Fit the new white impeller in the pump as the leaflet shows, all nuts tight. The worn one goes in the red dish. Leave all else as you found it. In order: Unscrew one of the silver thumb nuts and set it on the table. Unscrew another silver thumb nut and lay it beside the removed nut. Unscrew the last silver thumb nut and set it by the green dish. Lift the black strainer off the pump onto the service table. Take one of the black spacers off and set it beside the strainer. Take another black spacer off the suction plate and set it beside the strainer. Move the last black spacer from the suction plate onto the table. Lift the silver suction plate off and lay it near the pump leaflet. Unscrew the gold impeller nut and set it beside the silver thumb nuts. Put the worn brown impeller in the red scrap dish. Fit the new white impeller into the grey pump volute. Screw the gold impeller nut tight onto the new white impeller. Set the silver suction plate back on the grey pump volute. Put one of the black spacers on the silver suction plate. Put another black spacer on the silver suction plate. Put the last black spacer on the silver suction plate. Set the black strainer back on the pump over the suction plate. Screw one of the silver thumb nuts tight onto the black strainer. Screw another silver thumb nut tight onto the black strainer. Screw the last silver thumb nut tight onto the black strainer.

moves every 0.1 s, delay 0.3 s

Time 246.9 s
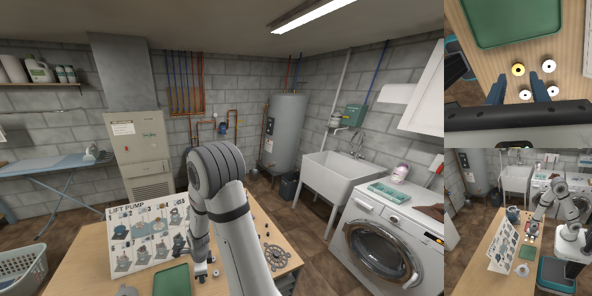C522 R479679343501600500481500598038e498533316

R500523500
R500514499
hold
hold
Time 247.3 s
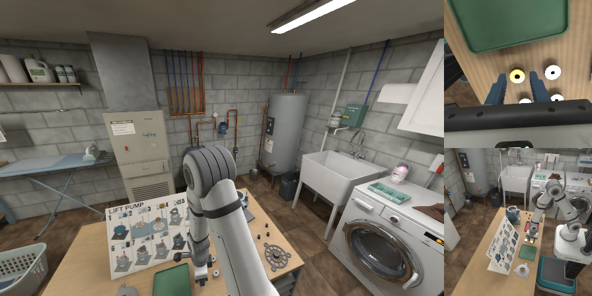C522 R479687343501600500482500598038e495538322

R501499500500500501462
R500500500
R500500500
hold
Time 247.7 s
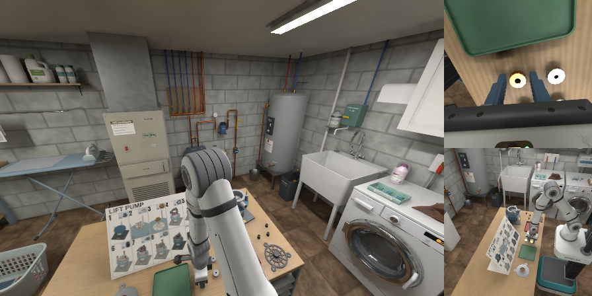C522 R479690344500600500481500598038e492540325

hold
hold
hold
hold
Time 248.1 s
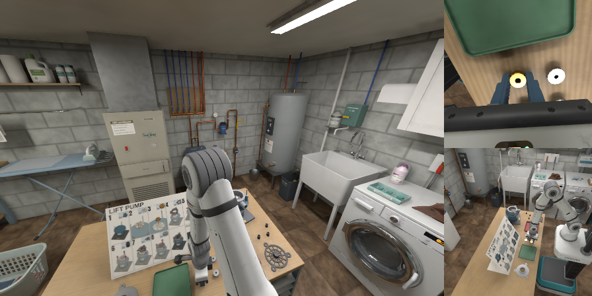C522 R479690344500600500482500598025e493540325

R500487500
R500474501
R503462505500498500500
R507457512500494500500
R512457525500489500500
R518460536500485499500
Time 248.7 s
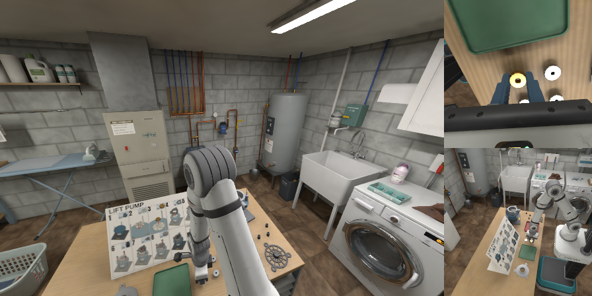C522 R479685344500600500482500598025e496537321

R521463543500482499500
R522465545500481500500
R522465544500481500500
R522465545501481500500
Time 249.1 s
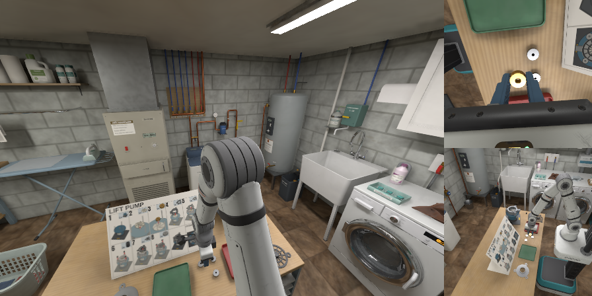C522 R484667353500600500468500595025e507528311

R522465545501481500500
R522466545501481499500
R522466545500481499500
R522468546500481500500
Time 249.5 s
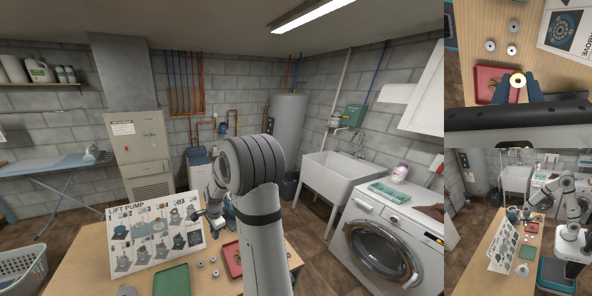C522 R493652372499600500443500582025e514527310

R524474549501480500500
R526482551501480500500
R526490553500480500500
R526496554500481500500
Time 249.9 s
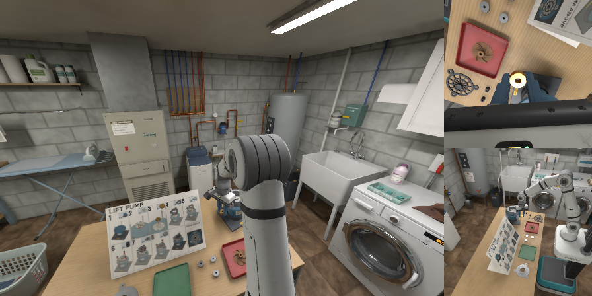C522 R502638391500600499423500564025e518528315

R526500553501482500500
R525500550501483500500
R520500539501486500500
R514500527501490499500
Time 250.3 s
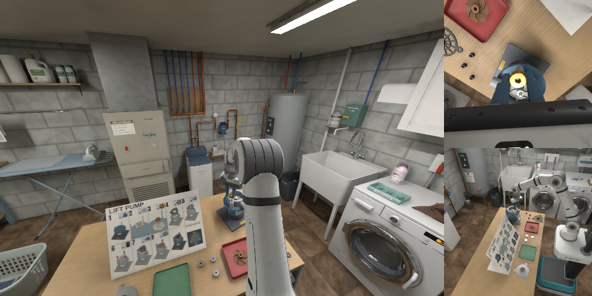C522 R513633413500600499408500539025e522536329

R506500513
R502499504
hold
hold
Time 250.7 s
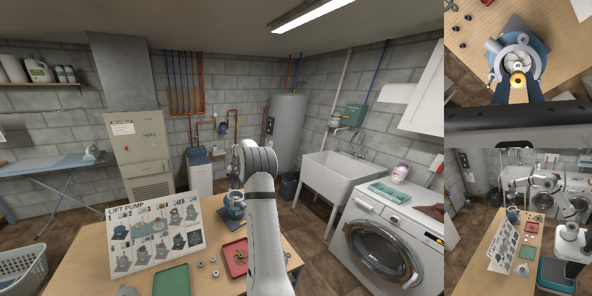C522 R521633430500600500402500520025e525546341

R499511499
R499523500
R500533500
R500534500
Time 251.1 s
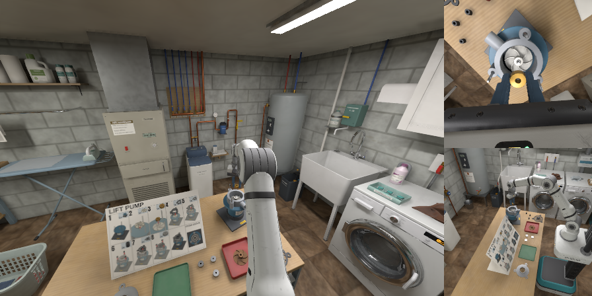C522 R522633431500600500402500519025e525546342

R500527499
R500519499
R500513500
R500510500
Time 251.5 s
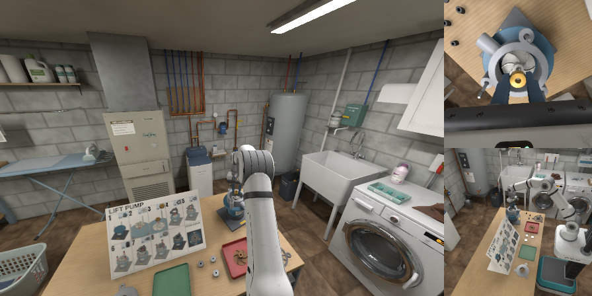C522 R521646431500600500402500519025e525550345

R500506500
hold
hold
R501502500500522501500
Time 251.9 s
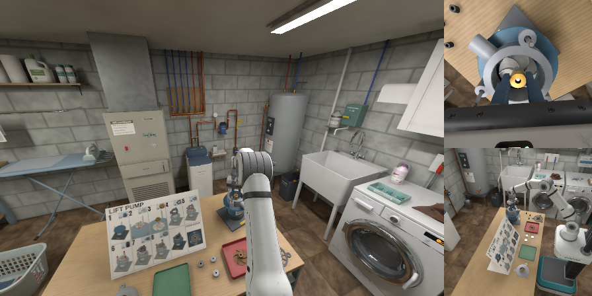C522 R521651431500600500402500519025e525552347

R501502500500545501500
R501502500499557500500
R501503500499559500500
R501503500500559500500
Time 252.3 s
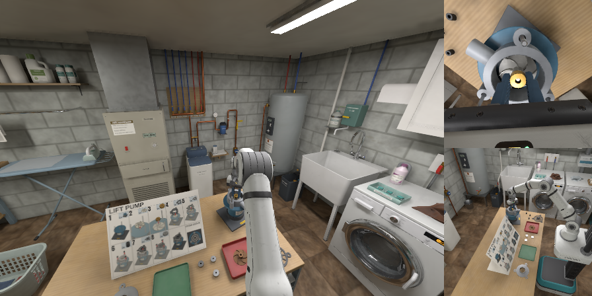C522 R521652431500600500408500539024e525552347

R501502499500559500500
R501502499499559501500
R501502499499559501500
R501502499500559500500
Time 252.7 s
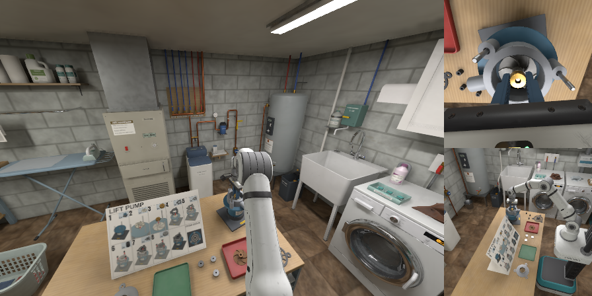C522 R521652431500600500466500594024e525552347

R501502499499559500500
R501502499499558500500
R501502499499558500500
R501502499499559501500
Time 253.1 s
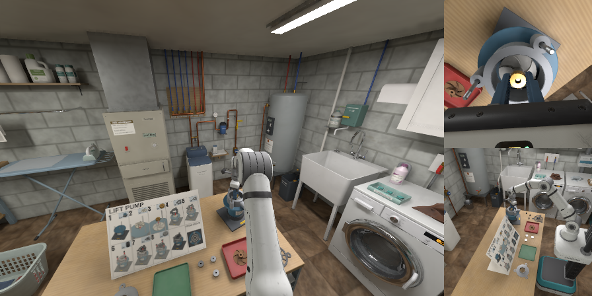C522 R521652431500600501547500588024e525552347

R501502499499559501500
R501502499499559501500
R500502499499559500500
R500502499499559501500
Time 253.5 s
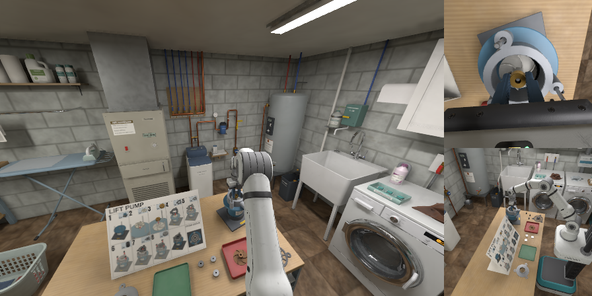C522 R521652431500600501597500524024e525552347

R500502499499559501500
R500502499499559501500
R500502499499558501500
R500502499500558501500
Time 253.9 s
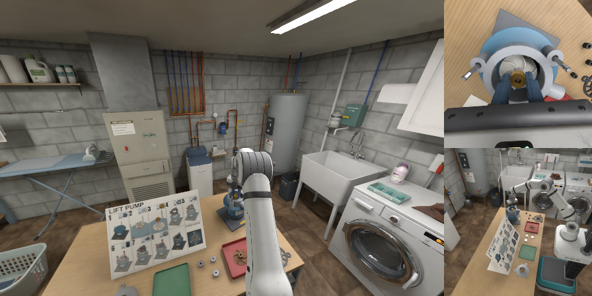C522 R521652431500600501583500444024e525552347

R500502499500559501500
R500502499500559501500
R500502499500559501500
R500502499500559501500
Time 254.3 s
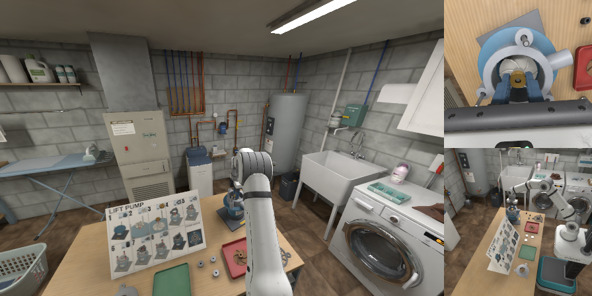C522 R521652431500600500515500401024e525552347

R500502499499559501500
R500501499499559501500
R500501499499555500500
R500501500500535500500
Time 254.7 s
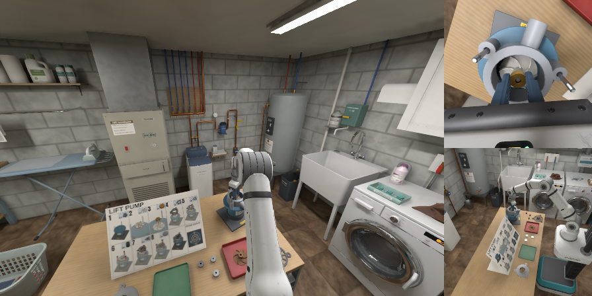C522 R521652431500600500437500423024e525552347

R500501500500514501500
hold
hold
R500500500500500500510
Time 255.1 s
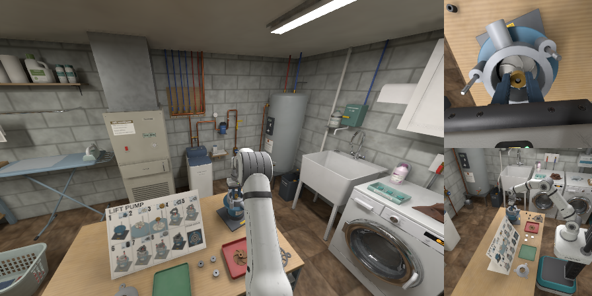C522 R521652431500600501403500474024e525552347

R500500500500496500500
R500499500500477500500
R500499500500456500500
R500499500500444500500
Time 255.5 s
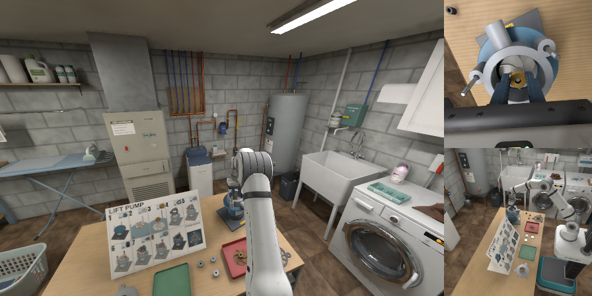C522 R521652431500600500403501475031e525552347

R500500500500442500500
R500500500500442500500
R501500499500442500500
R500500499500442500500
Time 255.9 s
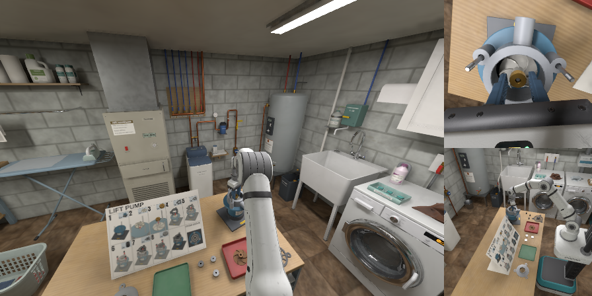C522 R521652431500600500436500423034e525552347

R500499500500442500500
R500499500500442500500
R500500500500442500500
R500500500500442500500
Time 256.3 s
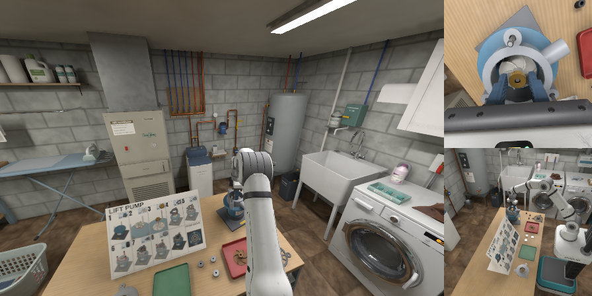C522 R521652431500600500514500401034e525552347

R500500500501442500500
R500500500501442500500
R501500499500442500500
R500500500500442500500
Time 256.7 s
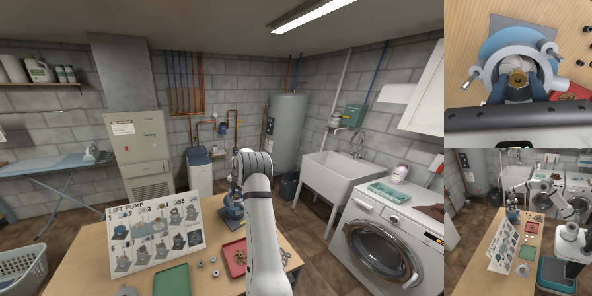C522 R521652431500600500583500444034e525552347

R500500500500442500500
R500499500501442499500
R500499500501442499500
R500500500500442500500
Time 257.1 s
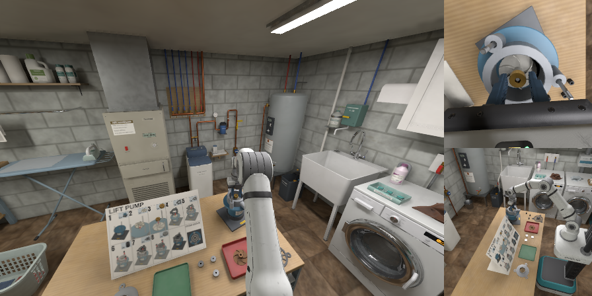C522 R521652431499600500597501524034e525552347

R500500500500442500500
R500500500500442500500
R500499499501442500500
R500500499501442500500
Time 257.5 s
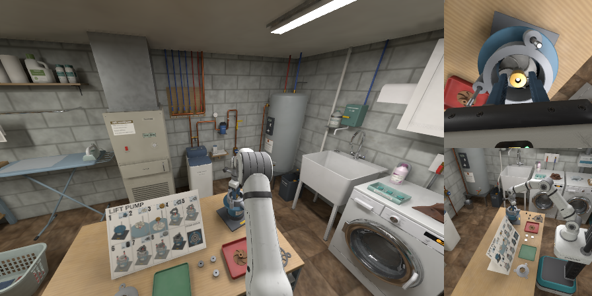C522 R521652431500600500548500588034e525552347

R501500500500442500500
R500500500500442500500
R500500500501442500500
R500500500501442500500
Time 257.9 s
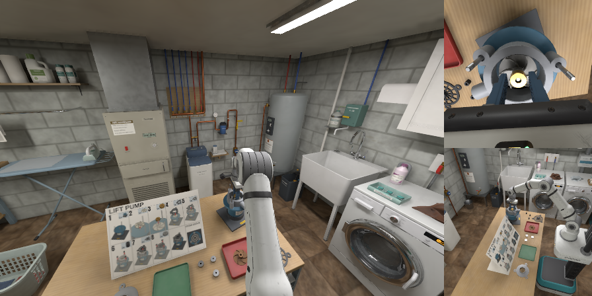C522 R521652431500600500467500594034e525552347

R500499500501446500466
R500500500500465500500
R500500499500486500500
hold
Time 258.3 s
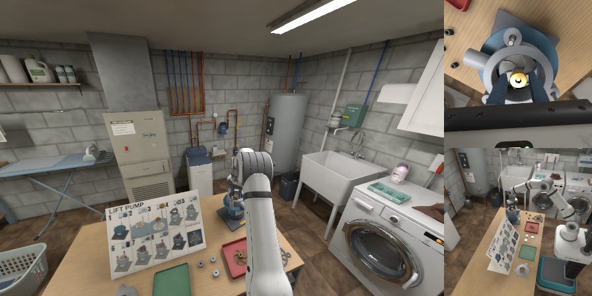C522 R521652431500600500408500539034e525552347

hold
hold
R501500500500504500500
R501500500500523500500
R501500500500544500500
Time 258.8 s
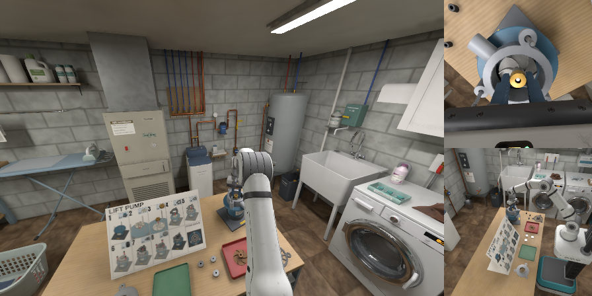C522 R521652431500600500402500519026e525552347

R501500500500556500500
R501501499499558500500
R501501499499558500500
R501501499499558500500
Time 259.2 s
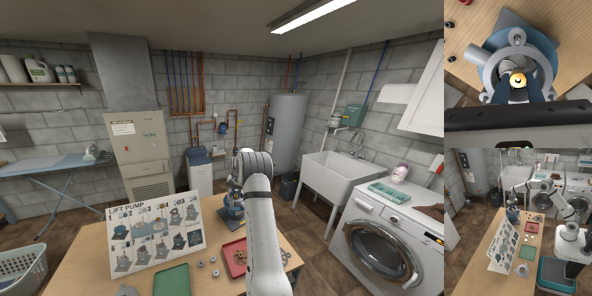C522 R521652431500600500412500548026e525552347

R501500499499558500500
R501500499499558500500
R501500499499558500500
R501500499499558500500
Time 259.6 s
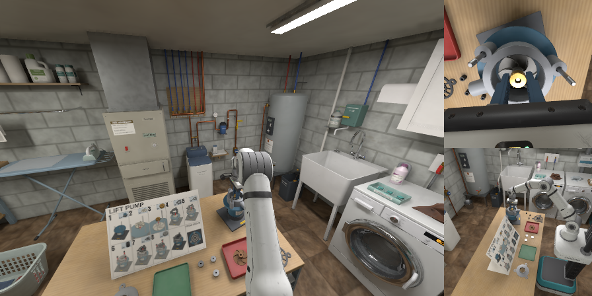C522 R521652431500600500477500597026e525552347

R501500499499558501500
R500500499499558501500
R500500499499559501500
R500500499499559501500
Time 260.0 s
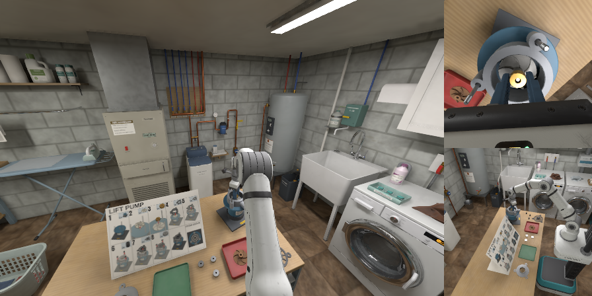C522 R521652431500600501556499583026e525552347

R500500499499558501500
R500500499499558501500
R500500500499558501500
R501500500500558501500
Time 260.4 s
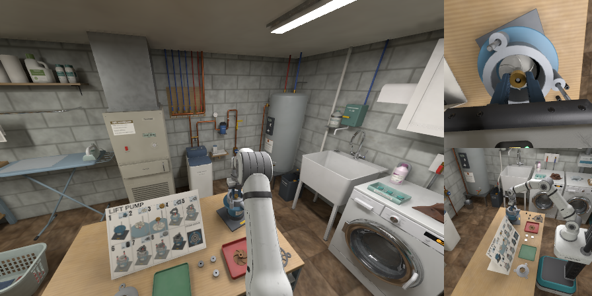C522 R521652431500600501599500513026e525552347

R501500500500558501500
R501500500500558501500
R501500500500558500500
R501500500500558500500
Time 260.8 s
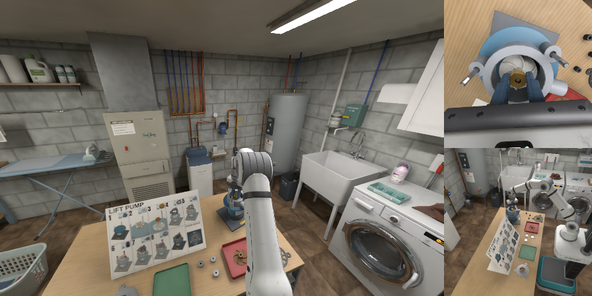C522 R521652431500600500577500436026e525552347

R501500500500558500500
R501500500500558500500
R501500499500558500500
R501500499500558500500
